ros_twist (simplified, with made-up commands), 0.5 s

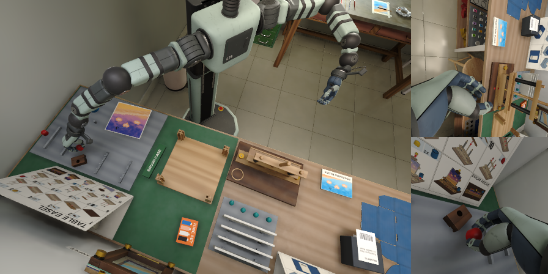R 0 -806 73, 0 1 -100, -15 -99 -1, 17, tips 13 23 104, 20 53 105, 5 54 105, -9 36 47. L 511 222 244, 14 -99 -4, -35 -9 93, 20, tips 12 -23 105, 18 -55 105, 3 -55 105, -10 -56 102. Base. Camera 613 -539 962, -32 27 -91, 58 81 3

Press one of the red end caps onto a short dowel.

right_twist: {linear: {x: 0.138, y: 0.134, z: 0.086}, angular: {x: 0.06, y: -0.03, z: 0.32}}
right_gripper: {position: 0.002}
right_thumb: {thumb_x: 0.000, thumb_y: 0.000, thumb_z: 0.000}
right_index: {index_x: 0.000, index_y: 0.000, index_z: 0.000}
right_middle: {middle_x: 0.000, middle_y: 0.000, middle_z: 0.000}
right_ring: {ring_x: 0.000, ring_y: 0.000, ring_z: 0.000}
left_twist: {linear: {x: 0.000, y: 0.001, z: 0.000}, angular: {x: 0.00, y: 0.00, z: 0.00}}
left_gripper: {position: 0.019}
left_thumb: {thumb_x: 0.000, thumb_y: 0.000, thumb_z: 0.000}
left_index: {index_x: 0.000, index_y: 0.000, index_z: 0.000}
left_middle: {middle_x: 0.000, middle_y: 0.000, middle_z: 0.000}
left_ring: {ring_x: 0.000, ring_y: 0.000, ring_z: 0.000}
cmd_vel: {linear: {x: 0.000, y: 0.000}, angular: {z: 0.000}}
